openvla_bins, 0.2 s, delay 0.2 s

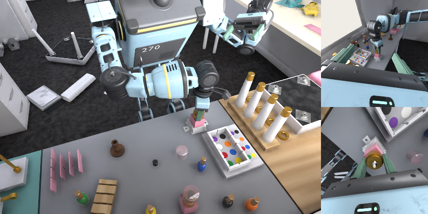R 158 26 833, 1 66 75, -10 75 -66, 45. L 311 -277 789, -58 76 -30, -68 -24 69, 110. Base. Camera 737, -2 -66 -75

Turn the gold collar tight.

128 128 128 129 184 192 74 128 128 128 128 128 128 255 128 128 128
